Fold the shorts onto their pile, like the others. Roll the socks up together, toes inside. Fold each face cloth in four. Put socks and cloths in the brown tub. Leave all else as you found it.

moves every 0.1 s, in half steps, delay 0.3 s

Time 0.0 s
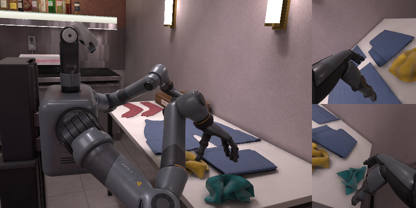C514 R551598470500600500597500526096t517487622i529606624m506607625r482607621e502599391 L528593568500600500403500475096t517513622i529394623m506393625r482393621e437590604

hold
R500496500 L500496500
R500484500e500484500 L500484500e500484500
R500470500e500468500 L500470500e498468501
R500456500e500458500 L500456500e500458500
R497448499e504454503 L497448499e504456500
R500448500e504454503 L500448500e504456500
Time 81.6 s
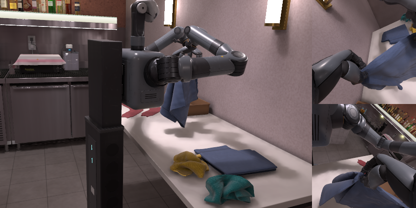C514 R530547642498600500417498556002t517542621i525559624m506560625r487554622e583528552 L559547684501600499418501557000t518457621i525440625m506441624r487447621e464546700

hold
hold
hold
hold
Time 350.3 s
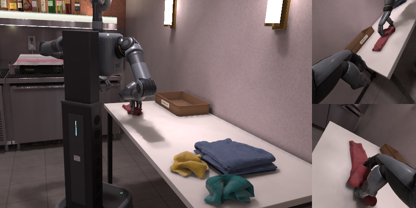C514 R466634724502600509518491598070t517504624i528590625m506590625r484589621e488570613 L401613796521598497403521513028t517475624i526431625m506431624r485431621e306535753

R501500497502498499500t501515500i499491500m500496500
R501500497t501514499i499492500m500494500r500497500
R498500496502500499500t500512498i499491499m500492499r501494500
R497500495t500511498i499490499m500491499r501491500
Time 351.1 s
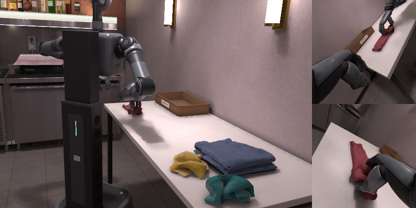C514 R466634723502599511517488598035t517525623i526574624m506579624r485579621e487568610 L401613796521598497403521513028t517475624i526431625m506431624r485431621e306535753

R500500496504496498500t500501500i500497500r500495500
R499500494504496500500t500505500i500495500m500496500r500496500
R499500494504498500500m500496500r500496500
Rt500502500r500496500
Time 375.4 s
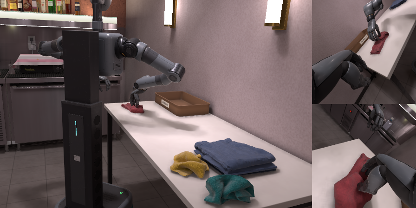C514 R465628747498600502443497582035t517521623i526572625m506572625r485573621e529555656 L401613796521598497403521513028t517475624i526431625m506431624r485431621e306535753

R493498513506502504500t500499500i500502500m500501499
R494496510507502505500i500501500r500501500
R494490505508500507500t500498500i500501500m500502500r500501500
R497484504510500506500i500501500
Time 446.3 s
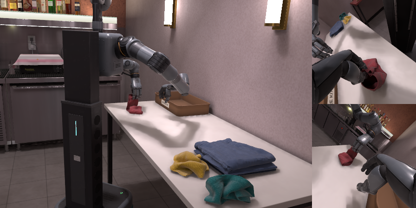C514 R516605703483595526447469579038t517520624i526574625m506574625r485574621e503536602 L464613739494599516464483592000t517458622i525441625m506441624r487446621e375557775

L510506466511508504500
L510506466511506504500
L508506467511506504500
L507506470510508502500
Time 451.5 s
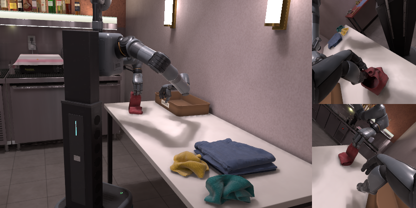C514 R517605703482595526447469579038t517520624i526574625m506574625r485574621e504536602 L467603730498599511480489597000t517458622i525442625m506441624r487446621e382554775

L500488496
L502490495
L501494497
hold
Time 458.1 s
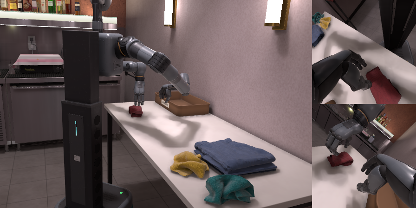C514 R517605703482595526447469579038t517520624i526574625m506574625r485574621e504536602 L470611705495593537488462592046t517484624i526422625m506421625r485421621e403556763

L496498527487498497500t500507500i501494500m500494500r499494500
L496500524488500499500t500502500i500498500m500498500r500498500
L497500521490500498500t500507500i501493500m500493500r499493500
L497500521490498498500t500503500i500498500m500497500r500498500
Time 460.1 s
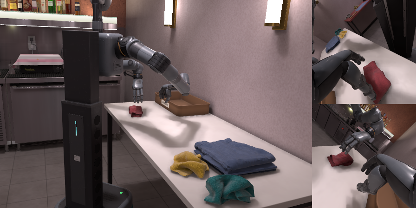C514 R517605703482595526447469579038t517520624i526574625m506574625r485574621e504536602 L467613724498600506485493599096t517511622i529396624m506396625r482396621e384561770

L499540503
L499540498
L499538498
L499534498
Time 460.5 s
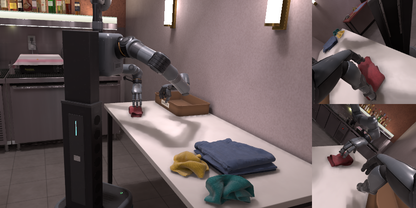C514 R517605703482595526447469579038t517520624i526574625m506574625r485574621e504536602 L466622727499600505487495599096t517513622i529398625m506393624r482393621e382563769

L499530498t500499500r500501500
L498520501
L500510500t500497501i500499499m500503500r500503500
hold
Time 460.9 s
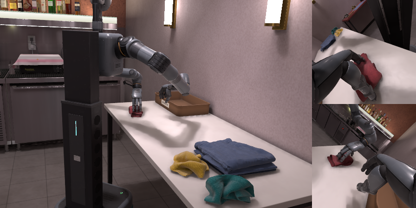C514 R517605703482595526447469579038t517520624i526574625m506574625r485574621e504536602 L466630727499600505487495599096t517513622i529398625m506393624r482393621e382566767

Lt500495502i500501500m500504501
Li500499500m500501501r501506500
Lt500493502i501500500m500502501r501506500
Lt500497500i500500499m500504500r500503500
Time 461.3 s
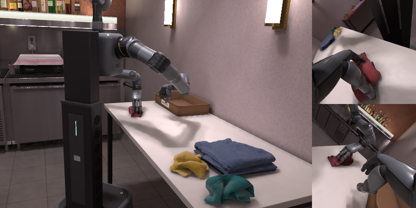C514 R517605703482595526447469579038t517520624i526574625m506574625r485574621e504536602 L466632727499600505487495599095t517510623i528401626m506396624r482396621e382567766

L499500498503502501500i500501499r500504500
Lt500498499i500499498m500504499
L500500500500500500500t500497499i500500498m500504500r500504500
Lt500496500i500503498m500505500r500504500
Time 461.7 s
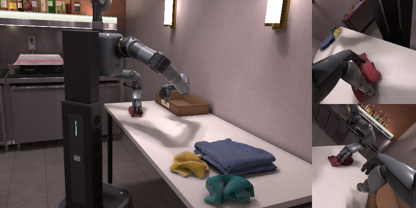C514 R517605703482595526447469579038t517520624i526574625m506574625r485574621e504536602 L466632727499600505487495599086t517504624i528404626m506399625r483401621e382567766

Lt499495500i500501499m500505500r500505500
Li500504500m500505500
L499500498502500499500t500495500i500505500m500505500r500505500
Lt500495500m500505500r500504500
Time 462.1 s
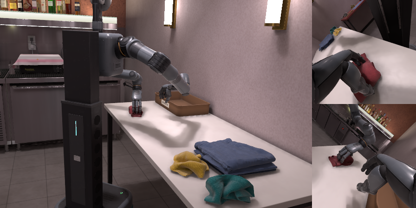C514 R517605703482595526447469579038t517520624i526574625m506574625r485574621e504536602 L466632727499600506488494599079t517501624i528406625m506404625r483406621e382566766

Lt500495500i500504500m500505500r500505500
Lt500495500i500504500m500505500r500504500
L500498500501500502500t500498500i500501500m500501500r500505500
Lt500494500i500504500m500502500r500505500
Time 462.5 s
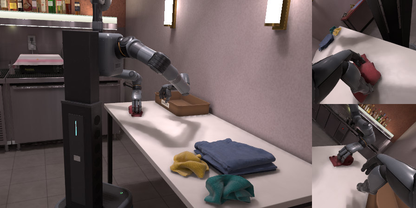C514 R517605703482595526447469579038t517520624i526574625m506574625r485574621e504536602 L466632726499600507488493599070t517496624i527411625m506409625r484411621e382566766

Lt500490500i500506500m500503500r500505500
Lt501489500i500507500
L500500500502500499500t501490500i500506500m500505500r500504500
Lt501492499i500506499m500506499r500505500
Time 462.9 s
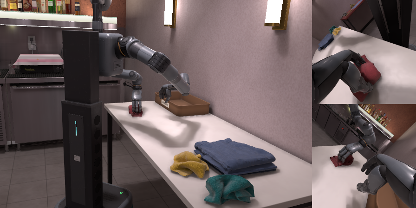C514 R517605703482595526447469579038t517520624i526574625m506574625r485574621e504536602 L466632727498600507488493599061t517491624i527414625m506413625r484417621e382566766

Lt500493499i500506500m500506500r501506500
Lt500493499i499507500m500506500r501506500
L500498500t500494499i500506500m500505500r500505500
Lt500494499i500506499m500505499r500505500
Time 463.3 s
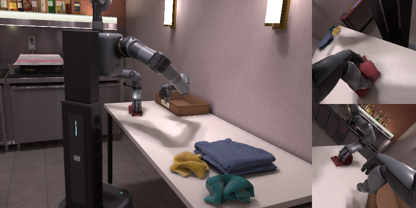C514 R517605703482595526447469579038t517520624i526574625m506574625r485574621e504536602 L466632727499600508488492599045t517481624i526421625m506418624r485421621e382566767

Lt500494499i500505499m500505499r500505500
Li500505499r500505500
Lt500495499m500504500
L499498498t501495499i500504499r500503500
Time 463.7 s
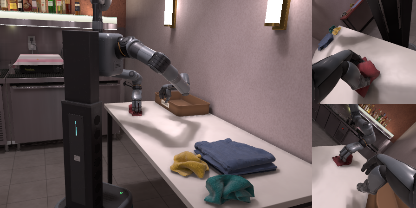C514 R517605703482595526447469579038t517520624i526574625m506574625r485574621e504536602 L466631727499600508488492599032t517475622i526428624m506424624r485427621e382566767

Lm500503500
L500500500503500501500i500504500r500502500
Lt501496500m500502500r500502500
L500500500500500500500i500504500m500502500
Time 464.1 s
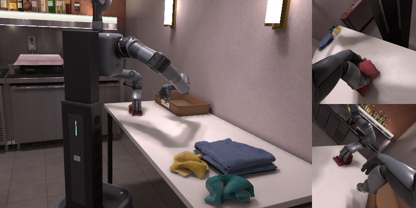C514 R517605703482595526447469579038t517520624i526574625m506574625r485574621e504536602 L466631726499600508488492599025t517471622i526431624m506429624r486432621e382566767

Lt500495499i500504499m500503500r500503500
Lt500494499i500505499m500503500
Lr500503500
Lt501494499m500503499
Li500505499
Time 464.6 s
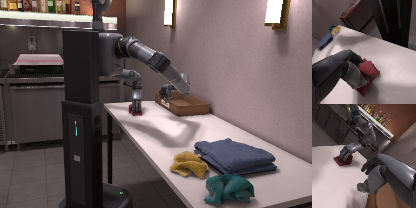C514 R517605703482595526447469579038t517520624i526574625m506574625r485574621e504536602 L466631726498600509488491599022t517470622i525433624m506431624r486434621e383566767

Lt501493498m500503499r500502499
hold
Lt501494499
hold
L500498500m500502500
L500490500504500500500
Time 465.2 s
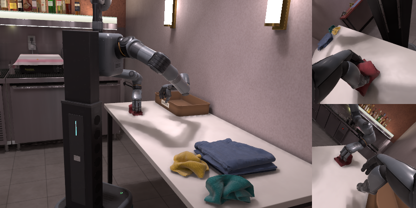C514 R517605703482595526447469579038t517520624i526574625m506574625r485574621e504536602 L466631726498600509488491599020t517469622i525434624m506432624r486436621e383566767

L500482500512500501500t501495499i500504500r500502500
L500480500513500500500t501497500i500503500
L500480500513498500500t500498500
L499482503516498501500t500498500r500502500
L499482503517500503500t500498500i500502500r500502500
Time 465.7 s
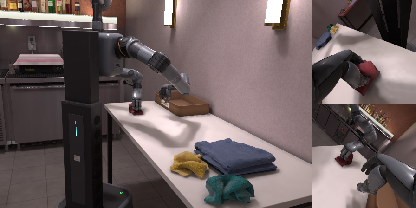C514 R517605703482595526447469579038t517520624i526574625m506574625r485574621e504536602 L466629727498599514488486598021t517470623i525434625m506433624r486437621e383565767

L501482502521500503500m500501500
L500484500524500504500t500498500
L500484500524500504500r500502500
L501484502524500504500m500502500
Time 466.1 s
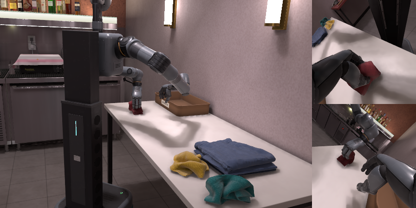C514 R517605703482595526447469579038t517520624i526574625m506574625r485574621e504536602 L466625728497597526487474596023t517473624i525434625m506433624r486438621e385562769

L499486503524500504500
L499488503524500504500
L500488504524500504500
L500488504526500503500
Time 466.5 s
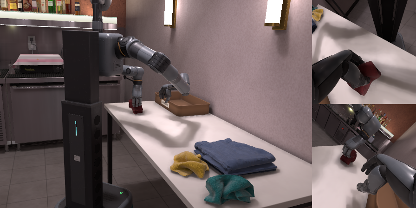C514 R517605703482595526447469579038t517520624i526574625m506574625r485574621e504536602 L466621729495590543488456589023t516473624i525434625m506433625r486439622e390559769

L497488504526500503500
L498490505521500503500
L499494503514500502500
hold
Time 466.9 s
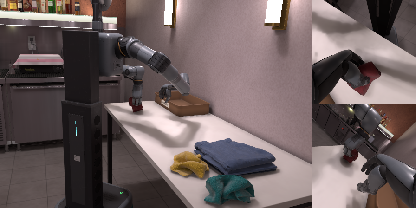C514 R517605703482595526447469579038t517520624i526574625m506574625r485574621e504536602 L466619730493580560489440579023t517473624i525434625m506434625r486439622e396555769

hold
hold
hold
hold
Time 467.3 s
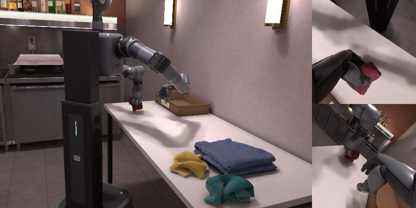C514 R517605703482595526447469579038t517520624i526574625m506574625r485574621e504536602 L466617731492574566490433574023t517473624i525434625m506434625r486439622e399554768

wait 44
L500510496501502502500
L501520493504502503500
L502522490505500502500r500501499
L502518490504500500500
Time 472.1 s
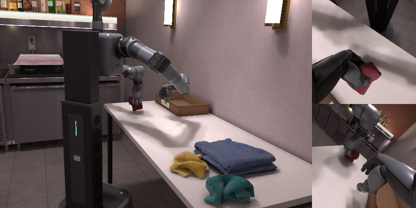C514 R517605703482595526447469579038t517520624i526574625m506574625r485574621e504536602 L466617731492574566490433574023t517473624i525434625m506434625r486439622e399554768

L500516487
L500514487497500499500r500501500
L501512484
L503510483497500499500
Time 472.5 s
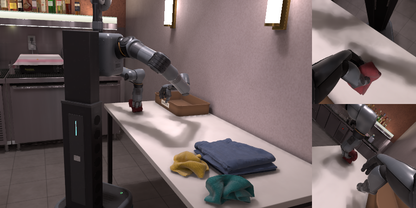C514 R517605703482595526447469579038t517520624i526574625m506574625r485574621e504536602 L466622729491572569492431572023t517473624i525434625m506434625r486440621e401555766

L503508483497500499500
L503508483496500500500
L502508481493500499500
L502508481490500498500
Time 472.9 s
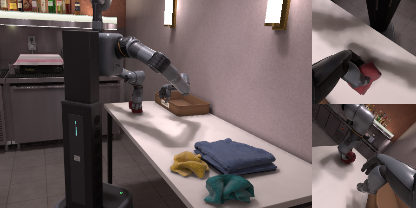C514 R517605703482595526447469579038t517520624i526574625m506574625r485574621e504536602 L466624726492573567491432573023t517473624i525434625m506434625r486440621e402557764

L503506483487500497500
L503504483486500498500
L501506484483500497500
L501506484481500498500
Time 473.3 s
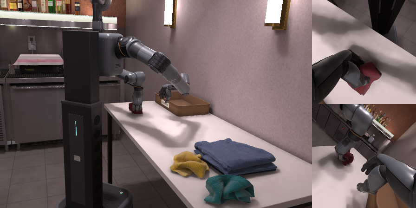C514 R517605703482595526447469579038t517520624i526574625m506574625r485574621e504536602 L467626721492577563491437577023t517473624i525434625m506434625r486440621e402558762

L501506488481500498500
L500506491480500496500
L500504491479500497500
L501504493477500498500
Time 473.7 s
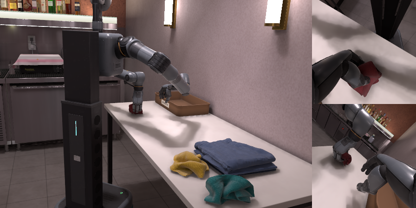C514 R517605703482595526447469579038t517520624i526574625m506574625r485574621e504536602 L468628717493585552490447584023t517473624i525434625m506434625r486440621e400561762

L502506495477500498500
L502504495479500497500
L498502496487500497500
L499502498
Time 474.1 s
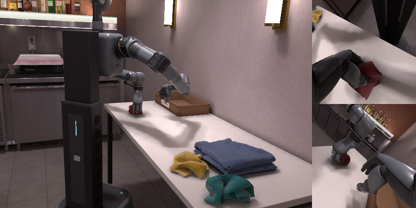C514 R517605703482595526447469579038t517520624i526574625m506574625r485574621e504536602 L468629715495592538489462592023t517473624i525434625m506434625r486440621e395563763

hold
L500500500
hold
hold
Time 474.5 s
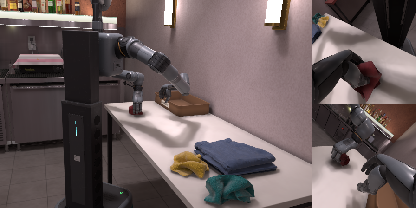C514 R517605703482595526447469579038t517520624i526574625m506574625r485574621e504536602 L468630714496595531489469594023t517473624i525434625m506434625r486440621e393565764

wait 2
L501500497497500499500
L500500496496500500500t500498500r500499500
L500502496496500500500t500502500i500498500m500497500r499493500
L500502496496500500500t500501500i500499500m500499500
L502500495495500498500t500505499i501494500m500494500r499490499
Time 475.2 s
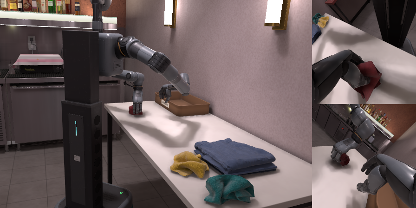C514 R517605703482595526447469579038t517520624i526574625m506574625r485574621e504536602 L468630714496595530489470595023t517473624i525434625m506434625r486440621e393565763

L501500493495500498500t500500499i500499500m500499500r500497500
L499500494496500500500t501506499i501493499m500495500r499493500
L499500494496500500500t501502499i500499499m500499499r500499500
L501500493496500500500t501508500i501494500m500494500r499493500
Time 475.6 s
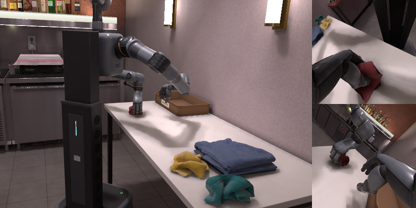C514 R517605703482595526447469579038t517520624i526574625m506574625r485574621e504536602 L468630713497596527488473596028t516476624i525431625m506432625r486432621e392565763

L501498493496500500500t500504500i500499500m500498500r500498500
L500498491t500507500i501494500m500493500r499493500
L502498490497500499500t500501500i500498500m500497500r500497500
L502500490t500505500i501493500m500493500r499493500
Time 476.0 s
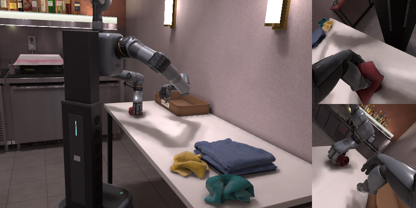C514 R517605703482595526447469579038t517520624i526574625m506574625r485574621e504536602 L468630711497597523488476596037t517480623i526427624m506427624r485427621e392566763

L500500491497500499500t500501500i500498500m500498500r500498500
L500498491496500500500t500506500i501494500m500494500r499494500
Lt500502500i500498500m500498500r500498500
L501498497497500499500t500506500i501494500m500494500r499494500
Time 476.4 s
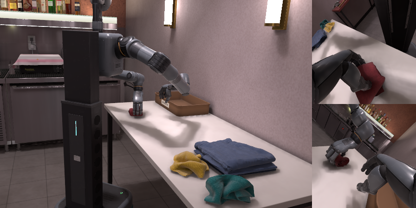C514 R517605703482595526447469579038t517520624i526574625m506574625r485574621e504536602 L469630709497598521488478597047t517485623i526422625m506422625r485421621e392567762

L500498500496500500500t500501500i500498500m500498500r500499500
L500496500496500500500t500506500i501494500m500494500r499494500
L499496503496500500500t500502500i500499500m500498500r500498500
L498496501495500498500t500506500i501494500m500494500r499494500
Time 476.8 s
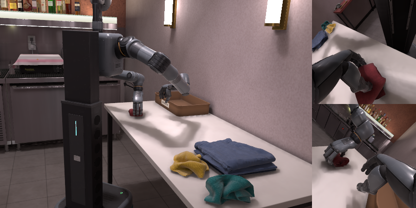C514 R517605703482595526447469579038t517520624i526574625m506574625r485574621e504536602 L469630707497598519488481597056t517490623i527417625m506417625r484417621e392567762

L500496500t500502500i500499500m500499500r500499500
L500494500496500500500t500506500i501494500m500494500r499494500
L499492503496500500500t500502500i500498500m500498500r500498500
L500488504493500499500t500506500i501494500m500494500r499494500
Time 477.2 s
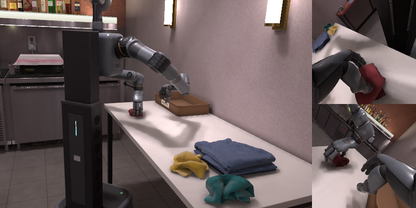C514 R517605703482595526447469579038t517520624i526574625m506574625r485574621e504536602 L469629708498599515488485598065t517494623i527413625m506412625r484412621e391567762

L498482505490500498500t500502500i500498500m500498500r500498500
L497472508490498498500t500506500i501494500m500494500r499494500
L499464507490500498500t500502500i500498500m500498500r500498500
L498462505491500500500t500504500i500496500m500496500r500496500
